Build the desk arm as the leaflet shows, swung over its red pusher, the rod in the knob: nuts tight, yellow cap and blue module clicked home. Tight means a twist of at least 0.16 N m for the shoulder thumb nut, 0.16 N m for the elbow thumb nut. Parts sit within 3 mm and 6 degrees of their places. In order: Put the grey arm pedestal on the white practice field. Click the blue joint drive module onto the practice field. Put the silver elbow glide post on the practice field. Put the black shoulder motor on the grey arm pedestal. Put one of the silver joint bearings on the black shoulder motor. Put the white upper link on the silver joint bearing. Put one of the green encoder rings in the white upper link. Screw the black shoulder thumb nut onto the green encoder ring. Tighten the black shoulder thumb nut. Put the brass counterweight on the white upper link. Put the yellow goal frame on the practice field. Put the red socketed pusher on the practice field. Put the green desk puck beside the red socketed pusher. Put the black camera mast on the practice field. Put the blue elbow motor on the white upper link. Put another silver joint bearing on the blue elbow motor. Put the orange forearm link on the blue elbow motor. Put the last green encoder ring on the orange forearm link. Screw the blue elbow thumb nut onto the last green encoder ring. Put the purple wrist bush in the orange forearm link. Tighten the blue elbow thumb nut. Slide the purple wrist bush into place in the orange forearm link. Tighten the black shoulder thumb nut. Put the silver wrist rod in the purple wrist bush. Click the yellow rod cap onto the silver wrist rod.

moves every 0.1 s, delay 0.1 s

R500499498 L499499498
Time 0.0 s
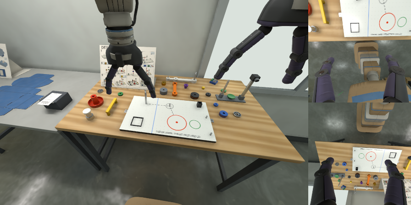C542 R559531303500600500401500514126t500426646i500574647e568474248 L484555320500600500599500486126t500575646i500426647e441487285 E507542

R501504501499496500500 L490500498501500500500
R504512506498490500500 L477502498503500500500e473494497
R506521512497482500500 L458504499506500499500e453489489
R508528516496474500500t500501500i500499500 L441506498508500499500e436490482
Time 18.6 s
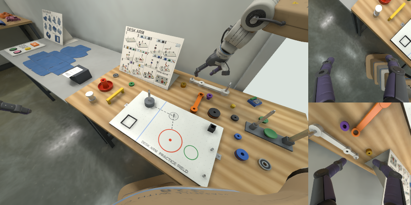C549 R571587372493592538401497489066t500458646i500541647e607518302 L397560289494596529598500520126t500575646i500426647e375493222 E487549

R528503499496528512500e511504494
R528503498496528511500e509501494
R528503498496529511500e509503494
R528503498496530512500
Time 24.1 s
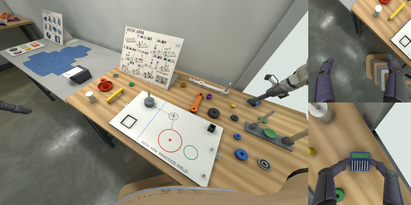C549 R648619352490596527594500535047t500469646i500532647e627539288 L397560290494596529598500520126t500575646i500426647e375493222 E487549

Rt500516495i500475492
Rt500518495i500473492
Rt500519494i500473491
hold
Ri500473492
Rt500518495
hold
R499496499
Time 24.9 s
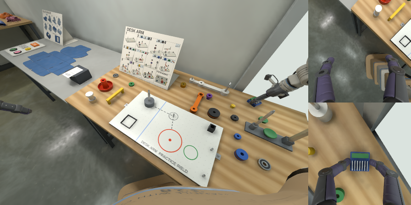C549 R648619352490596527594500535044t500470646i500531646e627539288 L397560290494596529598500520126t500575646i500426647e375493222 E487549

R499490499500498500500
R497484498501495499500
R489480496502489496500
R481479493502481493500
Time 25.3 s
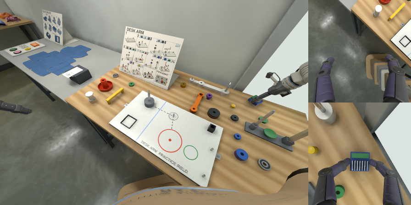C549 R647615352490596528592498539044t500470646i500531646e627537287 L397560290494596529598500520126t500575646i500426647e375493222 E487549

R473481491502474492500
R470486490503471491500
R468489490503468490500
R470491491503469491500
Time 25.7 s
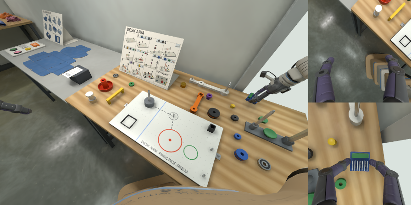C549 R636609349492596528570485570044t500470646i500531646e633534279 L397560290494596529598500520126t500575646i500426647e375493222 E487549

R471492491502468491500
R471494491502467490500
R473494491503468490500
R473494492503467490500
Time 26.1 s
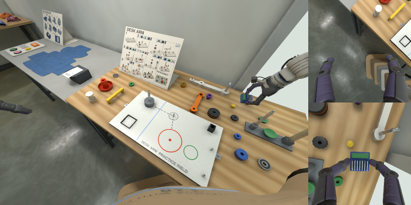C549 R624606346494596528527475593044t500470646i500531646e635534275 L397560290494596529598500520126t500575646i500426647e375493222 E487549

R475495492502467491500e498496501
R475496492502467490500e497494503
R475496493502467490500
R475496493502467490500
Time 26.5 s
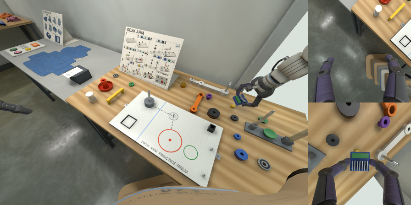C549 R614605344495596529477471593044t500470646i500531646e635533274 L397560290494596529598500520126t500575646i500426647e375493223 E487549

R476496492502467490500
R477497492502467489500
R477497492501467490500
R477497493501467490500
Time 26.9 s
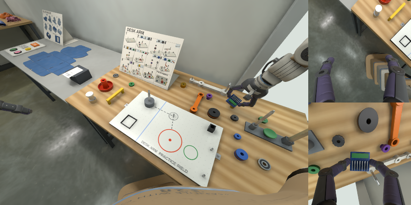C549 R604604341496596529432476570044t500470646i500531646e634532276 L397560290494596529598500520126t500575646i500426647e375493223 E487549

R478497493501469490500
R477497493502468490500
R477497493501469491500e492493511
R478497493501469490500e491491512
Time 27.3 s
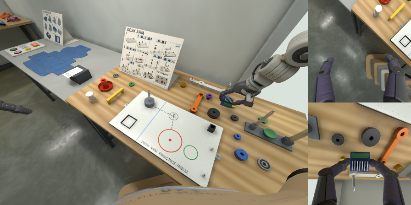C549 R593604338497596528404489525044t500470646i500531646e631530281 L397560290494596529598500520126t500575646i500426647e375493222 E487549

R478497493501469490500e489488513
R478498493501470490500e489489513
R478497493501470491500e488490513
R478498493500470491500e486489514
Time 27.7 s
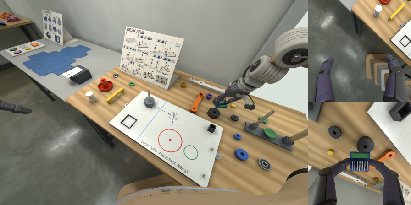C549 R585603336498596529401502486044t500470646i500531646e628526285 L397560290494596529598500520126t500575646i500426647e375493222 E487549

R477498492500469490500e484486515
R478498493501469490500e482486515
R477497493501468490500e482490515
R478498493500468490500e482492515
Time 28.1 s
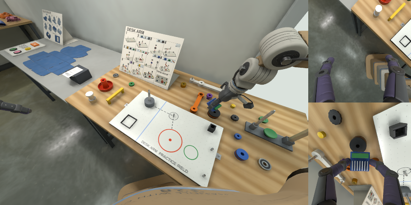C549 R574603333499596529423518439044t500470646i500531646e620520292 L397560290494596529598500520126t500575646i500426647e375493222 E487549

R478499492500468490500
R477498493500468490500
R477498493500468490500
R477498492500467490500
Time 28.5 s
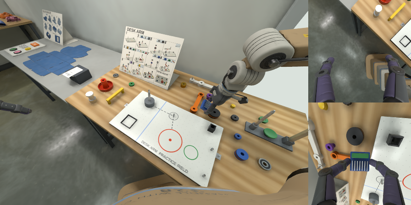C549 R566603331500596529456526414044t500470646i500531646e614518297 L397560290494596529598500520126t500575646i500426647e375493222 E487549

R477499492500467490500e471485512
R476499492500467489500e468482512
R476498493500467489500e469487511
R476498492499467490500
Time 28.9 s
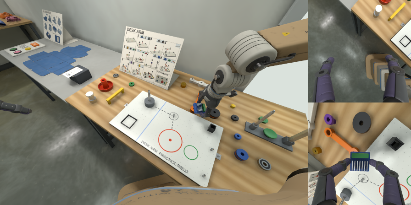C549 R556603328502596529506529404044t500470646i500531646e603513302 L397560290494596529598500520126t500575646i500426647e375493222 E487549

R475499492499467490500
R474499492499467490500
R474499492499469490500
R473499491500468490500
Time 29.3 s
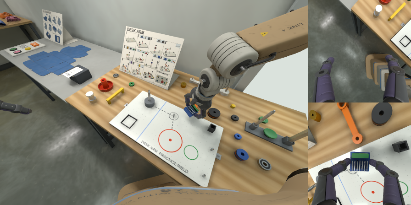C549 R545603326503596528554522419044t500470646i500531646e591510307 L397560289494596529598500520126t500575646i500426647e375493222 E487549

R471499491500468490500e463495504
R470499490499469490500e462495502
R468499490498470490500e460496500
R468500490499471491500
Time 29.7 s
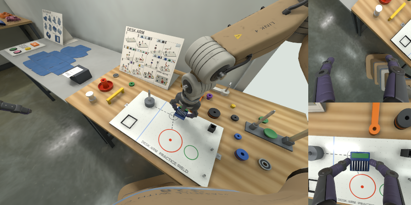C549 R533603322505596529587510452044t500470646i500531646e576508309 L397560289494596529598500520126t500575646i500426647e375493222 E487549

R473499492499477493500
R481499493499484495500
R490499496500492498500
hold
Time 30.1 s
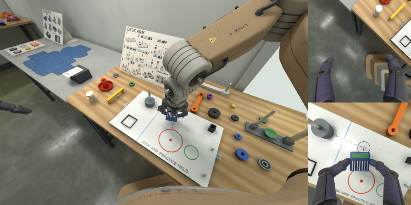C549 R522603320506596529598500481044t500470646i500531646e561507308 L398560289494596529598500520126t500575646i500426647e376493222 E487549

R501499499
hold
R501499499500500500500
B501505497
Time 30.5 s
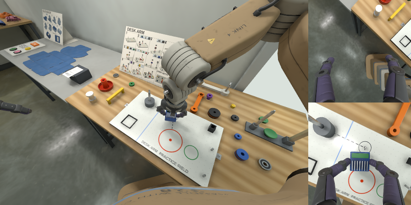C549 R522603320505596529598500481044t500470646i500531646e561507308 L398560289494596529598500520126t500575646i500426647e376493222 E487549

B503515490
B506525483
B508535477
B510545471
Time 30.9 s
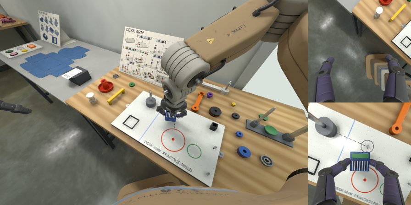C549 R521603320505596529598501481044t500470646i500531646e561507309 L397559290494596529598500520126t500575646i500426647e376493221 E487549

B512552465
B514559460
B515563458
B516566456
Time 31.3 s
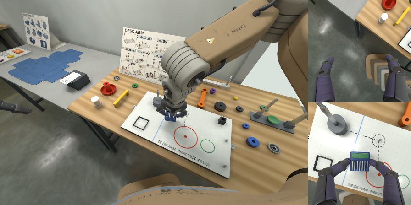C549 R521603320505596529598500481044t500470646i500531646e563507309 L397560290494596529598500520126t500575646i500426647e379493221 E487549

B517567456
B517567456
B515564458
B514560460
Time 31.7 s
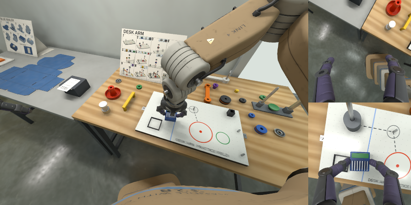C549 R522603320506596529598500481044t500470646i500531646e564507309 L398560290494596529598500520126t500575646i500426647e379493221 E487549

B513555463
B511547469
B509540474
B507530480
